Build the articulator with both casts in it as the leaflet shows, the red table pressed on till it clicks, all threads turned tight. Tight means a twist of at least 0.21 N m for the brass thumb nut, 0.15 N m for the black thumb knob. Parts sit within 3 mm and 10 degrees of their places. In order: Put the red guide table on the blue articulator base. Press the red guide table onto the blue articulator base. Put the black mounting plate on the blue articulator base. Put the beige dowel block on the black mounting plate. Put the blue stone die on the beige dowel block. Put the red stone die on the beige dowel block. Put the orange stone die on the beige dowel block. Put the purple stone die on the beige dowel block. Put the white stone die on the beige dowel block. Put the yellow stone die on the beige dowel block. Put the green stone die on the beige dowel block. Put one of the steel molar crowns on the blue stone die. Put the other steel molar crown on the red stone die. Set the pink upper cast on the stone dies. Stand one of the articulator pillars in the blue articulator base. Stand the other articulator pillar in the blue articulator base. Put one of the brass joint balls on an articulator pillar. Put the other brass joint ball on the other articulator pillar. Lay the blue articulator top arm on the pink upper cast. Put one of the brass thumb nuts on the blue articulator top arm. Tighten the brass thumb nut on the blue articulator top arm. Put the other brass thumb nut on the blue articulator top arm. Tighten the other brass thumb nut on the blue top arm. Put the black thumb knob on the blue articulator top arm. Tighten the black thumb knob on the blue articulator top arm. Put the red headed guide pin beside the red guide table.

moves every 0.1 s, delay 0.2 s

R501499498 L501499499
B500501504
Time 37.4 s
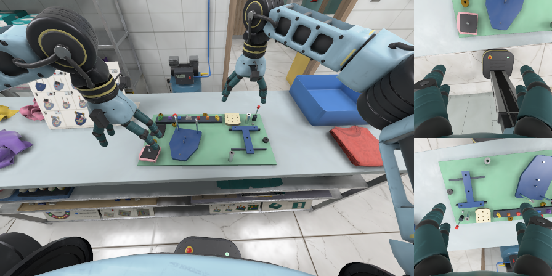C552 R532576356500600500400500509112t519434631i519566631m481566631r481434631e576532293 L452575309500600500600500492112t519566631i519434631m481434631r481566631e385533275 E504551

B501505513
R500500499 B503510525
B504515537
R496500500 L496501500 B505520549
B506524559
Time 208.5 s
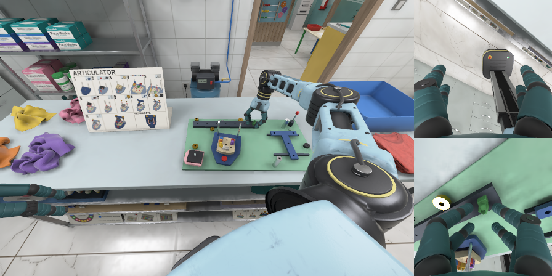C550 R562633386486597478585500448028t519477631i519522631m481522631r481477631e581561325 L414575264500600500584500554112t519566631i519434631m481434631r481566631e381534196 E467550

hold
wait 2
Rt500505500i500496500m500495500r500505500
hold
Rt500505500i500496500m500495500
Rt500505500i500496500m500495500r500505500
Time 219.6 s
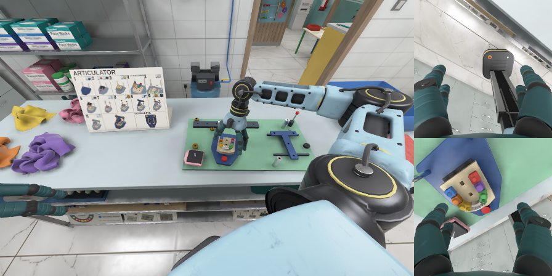C550 R524618344487597479575496434112t519435631i519564632m481564632r481436632e595555314 L414576264500600500584500554112t519566631i519434631m481434631r481566631e381534196 E467550

R501495499t500513500i500488500m500488500r500512500
R500491499i500488500m500488500r500512500
R500484500500501500500t500512500i500489500m500489500r500511500
R499478501500503500500t500512499i500489500m500489500r500511500
R498473506500509500500t500512493i500489497m500489497r500511497
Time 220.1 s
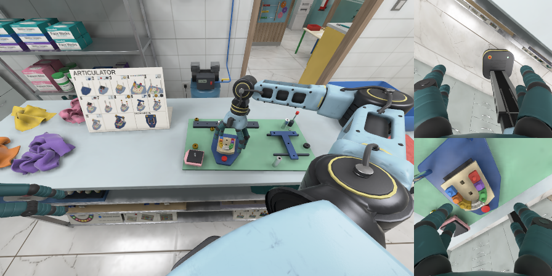C550 R524616344487597479575496434090t519448631i519553631m481553631r481447631e596555314 L414576264500600500584500554112t519566631i519434631m481434631r481566631e381534196 E467550

R497472513500516500500t500513488i500489492m500489493r500511492
R496478521500524500500t500516483i500487486m500487486r500513486
R495486526500530501500t500513486i500485483m500484483r500515483
R494493530501534501500t500510490i500487486m500487486r500513486
R494497532501536501500t500508494i500490489m500490489r500510489
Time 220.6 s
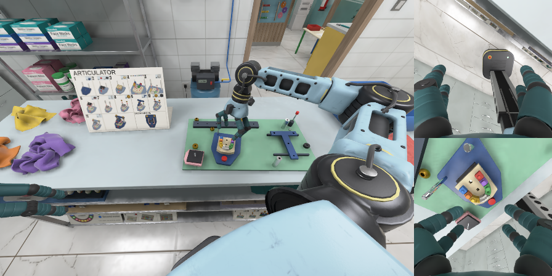C550 R523606351482597483555496417049t519470615i519535620m481535621r481465620e595554315 L414576264500600500584500554112t519566631i519434631m481434631r481566631e381534196 E467550

R495499532501537500500t500509497i500491494m500492494r500509494
R496500533501537500500t500508498i500492496m500492496r500508496
R497500533501537500500i500491498m500491498r500509498
R498500533502537500500t500504499i500498498m500498498r500502498
R499499533502537500500t500501500i500496500m500496500r500504500
